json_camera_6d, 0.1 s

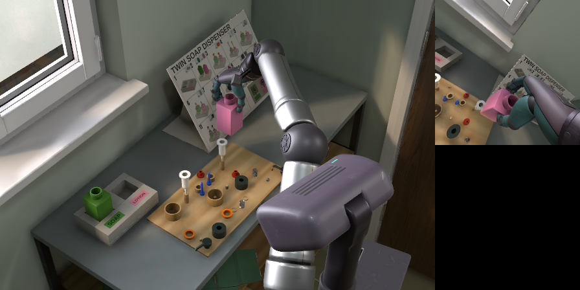R 34 -117 1786, 1 74 67, -79 -41 46, 52, tips 16 13 124, 23 80 125, 7 80 125, -10 42 56, -22 42 51. Base. Camera 1354, -1 -74 -67
{"arm": {"position": [0.034, -0.117, 1.786], "rotation": [-0.619, 0.530, -0.580, -0.786, -0.410, 0.464], "gripper": 0.052, "thumb": [0.016, 0.013, 0.124], "index": [0.023, 0.080, 0.125], "middle": [0.007, 0.080, 0.125], "ring": [-0.010, 0.042, 0.056], "little": [-0.022, 0.042, 0.051]}, "base": [0.000, 0.000, 0.000]}

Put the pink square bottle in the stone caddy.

{"arm": {"position": [-0.025, -0.092, 1.771], "rotation": [-0.612, 0.533, -0.585, -0.791, -0.404, 0.459], "gripper": 0.037, "thumb": [0.016, 0.032, 0.122], "index": [0.023, 0.071, 0.125], "middle": [0.006, 0.070, 0.124], "ring": [-0.010, 0.042, 0.056], "little": [-0.021, 0.041, 0.052]}, "base": [0.000, 0.000, 0.000]}
